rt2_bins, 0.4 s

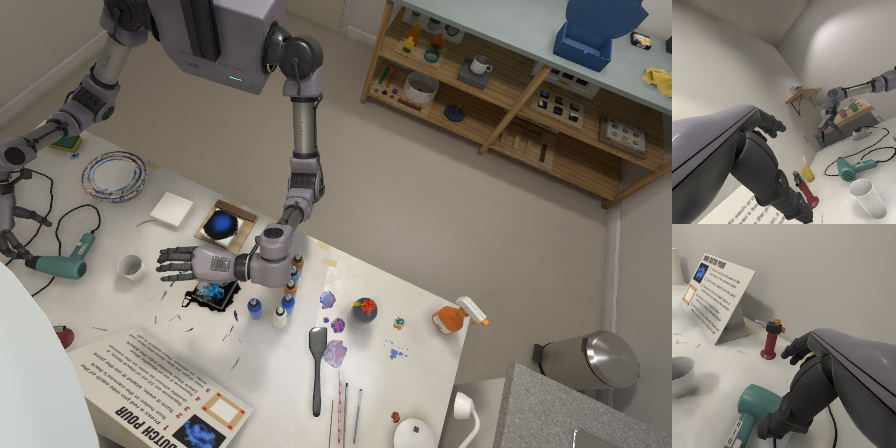R 586 -334 915, 7 40 -91, 98 16 15, 90, tips 15 -6 124, 25 99 126, 5 99 126, -15 99 122, -38 96 106. L 568 115 1054, 15 -72 -68, -19 65 -73, 96, tips 15 12 123, 26 -105 125, 5 -106 125, -16 -106 121, -39 -100 104. Base. Camera 807 431 1914, -47 0 -88, -26 96 14

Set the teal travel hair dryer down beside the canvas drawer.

1 128 128 128 128 128 128 16 128 128 128 128 128 128 128 128 128 128 128 128 128 128 128 128 128 128 128 128 128 0 128 128 128 128 128 128 128 128 128 128 128 128 128 128 128 128 128 128
